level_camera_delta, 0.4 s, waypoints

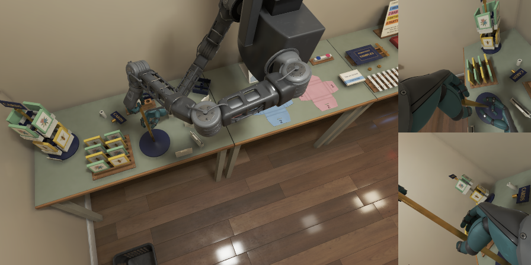R -292 1117 641, -19 -3 -98, -98 0 19, 32, tips 15 23 124, 24 71 125, 6 70 125, -10 40 66. L -293 916 632, 20 96 19, 71 -28 65, 23, tips 15 -28 124, 24 -66 125, 6 -66 125, -10 -40 66. Base. Camera 1311, -1 88 47, 100 1 0

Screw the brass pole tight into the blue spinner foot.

R500500500500500500499t500500500i500500500m500500500r500500500 L500500500500488500498t500499500i500502500m500502500r500500500
